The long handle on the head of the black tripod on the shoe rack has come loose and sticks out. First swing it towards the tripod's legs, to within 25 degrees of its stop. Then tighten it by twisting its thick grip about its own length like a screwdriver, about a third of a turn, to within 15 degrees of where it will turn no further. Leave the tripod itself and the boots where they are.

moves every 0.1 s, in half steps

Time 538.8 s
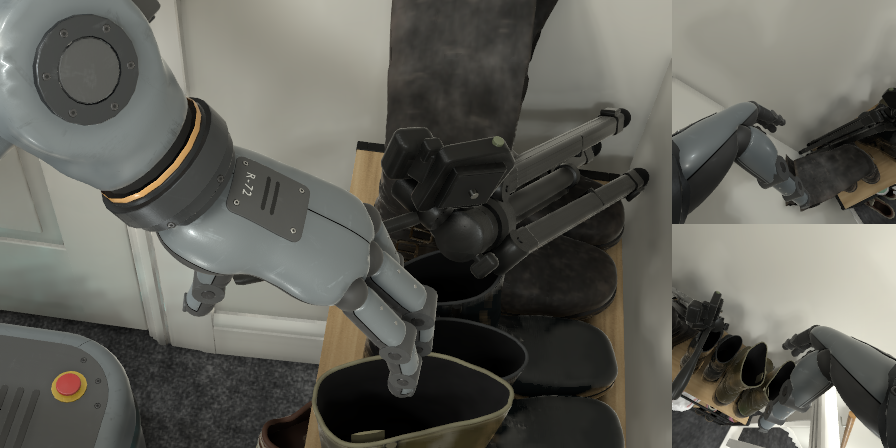C552 R497627335501600500599499488096t517487622i529606624m506607625r482607621e405605282 L522606441500600500401500513096t517513622i529394624m506393625r482393621e450630462

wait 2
Rr501490501
Rr504458495
Rr505437468
Rr504448448
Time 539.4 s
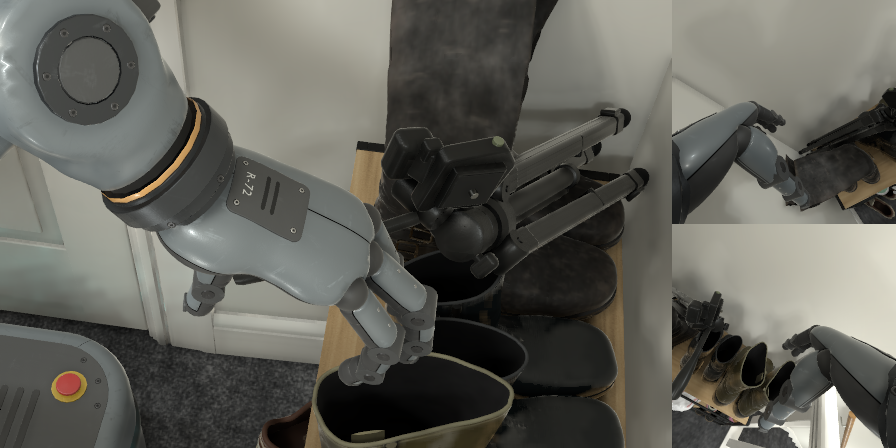C552 R497627335501600500599499488096t517487622i529606624m506607625r486565615e405605282 L522606441500600500401500513096t517513622i529394624m506393625r482393621e450630462

Rr501475453
hold
Rr500500492
hold
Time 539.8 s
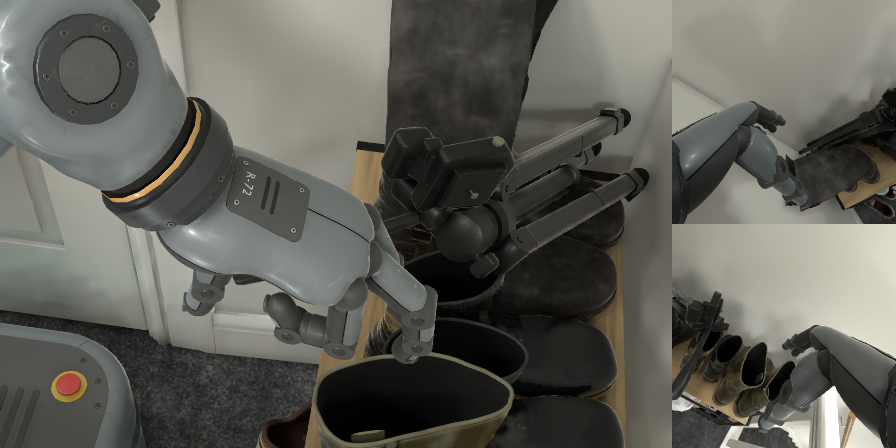C552 R497627335501600500599499488096t517487622i529606624m506607625r487540569e405605282 L522606441500600500401500513096t517513622i529394624m506393625r482393621e450630462

R497500508499496501500t500506502i499494501m500494500
R492498523494490503500t500511502i499489501m500488500
R484496541489482506500t500512502i499489501m500488500
R477498559483474508500t500512500i499488500m500488500
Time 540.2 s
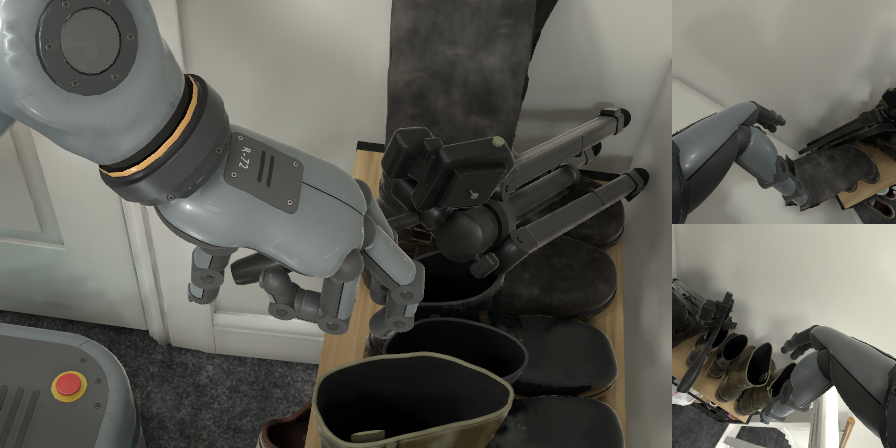C552 R495627340499600496600501495083t517497624i528596625m506597625r487540567e408605283 L522606440500600500401500513096t517513622i529394624m506393625r482393621e450630462

R473498575477466511500t500510500i499488500m500488500
R469498582472460511500t500509500i499489500m500488500
R469502579470460510500t500511500i499489500m500488500
R467504575469460511500t500510500i499490500m500489500
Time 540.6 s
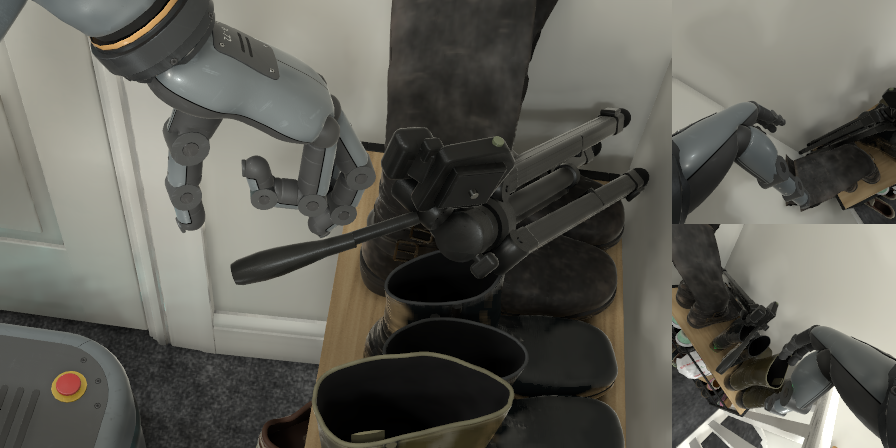C552 R489627356495597475597510521057t517509624i527582625m506582625r487540567e422604288 L522606441500600500401500513096t517513622i529394624m506393625r482393621e450630462

R469506568469460511500t500509500i500495500m500495500
R470510558467460510500t500498500i500499500m500499500
R472514548467462510500t500508499i500494499m500494499r500500498
R473516541469462508500t500501500i500498500m500498500r500500499
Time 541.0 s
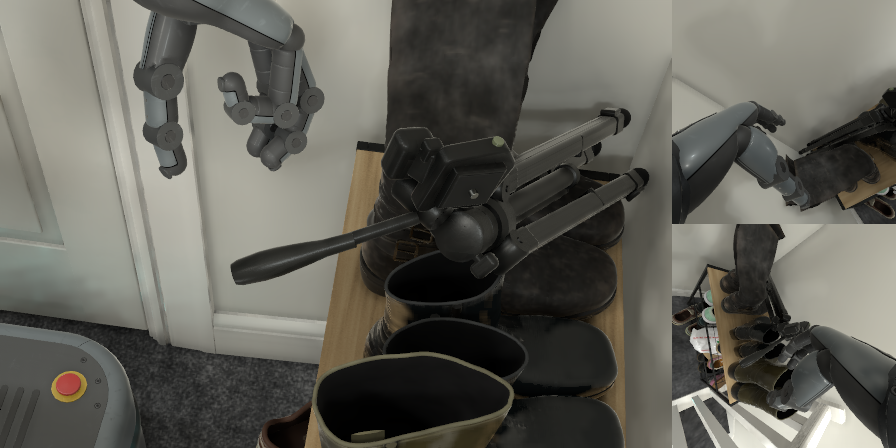C552 R482629368499587450586526544045t517515624i526576625m506576625r487540567e435602297 L522606441500600500401500513096t517513622i529394624m506393625r482393621e450630462

R475520534467460507500t500506499i500496499m500497499
R477522528467460507500t499500500i500502500m500502500r500500501
R480524523467460507500t500501500
R483526517467460507500t500499500
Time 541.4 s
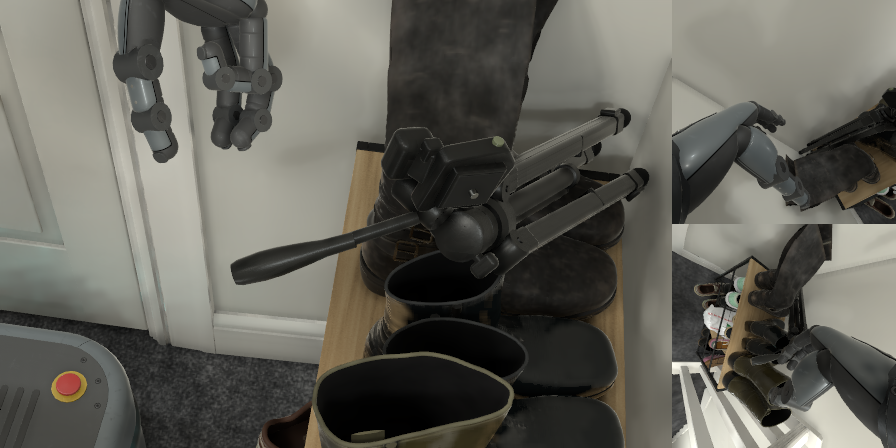C552 R478632373511574434571541557039t517519624i526574624m506574624r487540566e443600304 L522606441500600500401500513096t517513622i529394624m506393625r482393621e450630462

R484530513469460508500
R487534513469460508500
R492538511469460506500
R496542510467460507500
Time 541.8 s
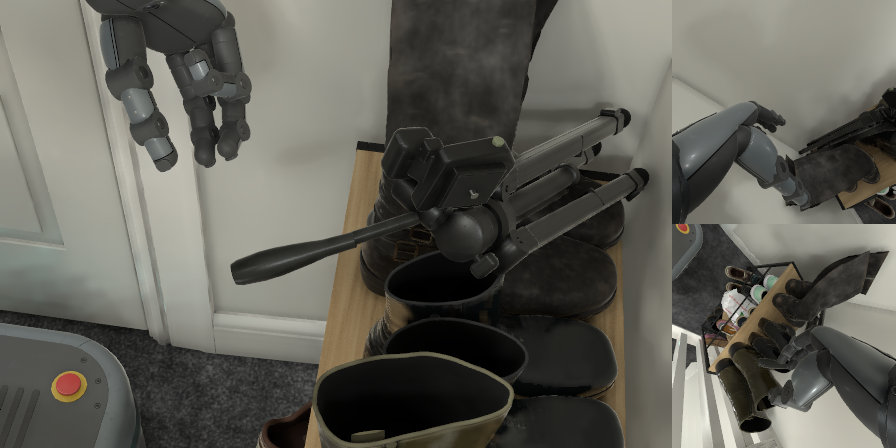C552 R476639376532555423547561563040t517518624i526575624m506575624r487540567e447598309 L522606441500600500401500513096t517513622i529394624m506393625r482393621e450630462

R499544510467462510500
R501548510467462510500e521490530
R504548510469466508500e521490533
R504544510472470508500
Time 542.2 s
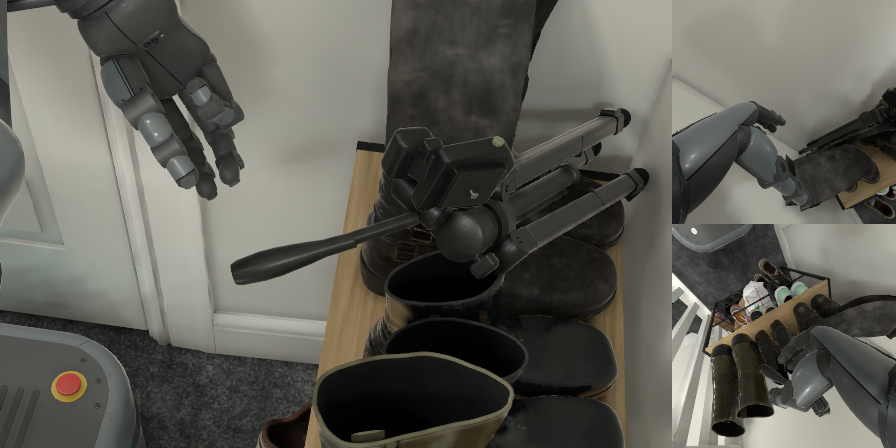C552 R477648378549540422528577557041t517518624i526575624m506575624r487540567e452596315 L522606441500600500401500513096t517513622i529394624m506393625r482393621e450630462

R506536508479476507500
R504526504486482506500
R503514503492490503500
R500506500496496501500
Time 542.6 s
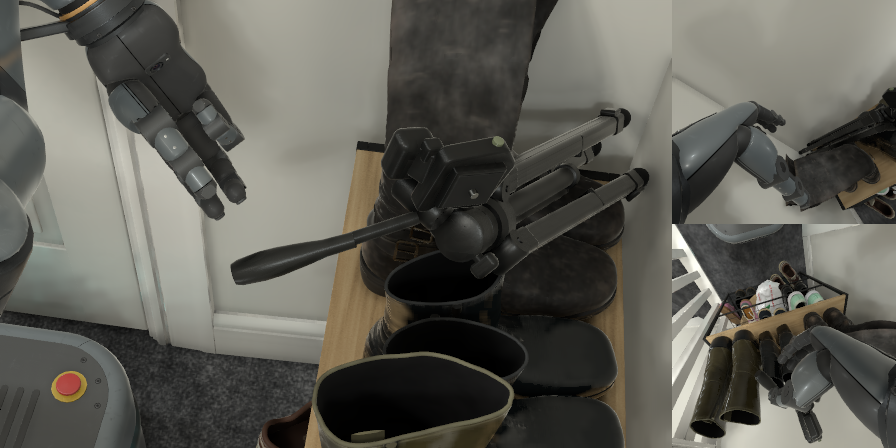C552 R478655379560530426515587548041t517518624i526575624m506575624r487540567e454596320 L522606441500600500401500513096t517513622i529394624m506393625r482393621e450630462

hold
R500500500
hold
R507506493
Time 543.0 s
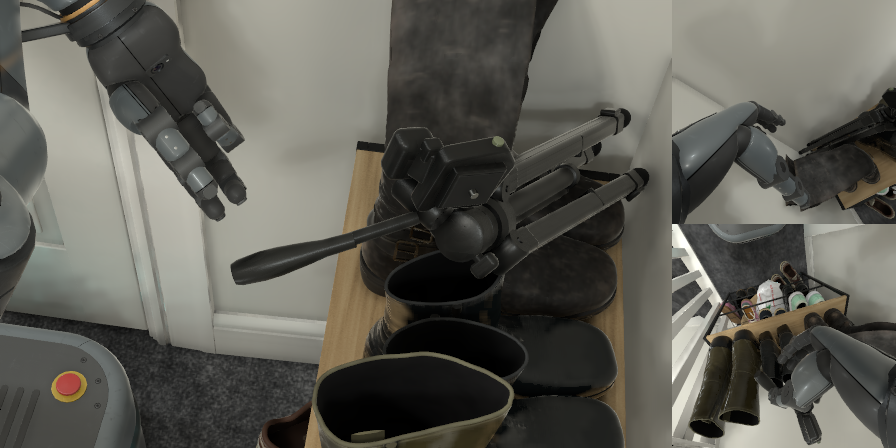C552 R478655379560530426515587547041t517518624i526575624m506575624r487540567e454596320 L522606441500600500401500513096t517513622i529394624m506393625r482393621e450630462

R518516479
R528524466500500503500
R537528458t500501500
R534524460t500505500i500496500m500496500
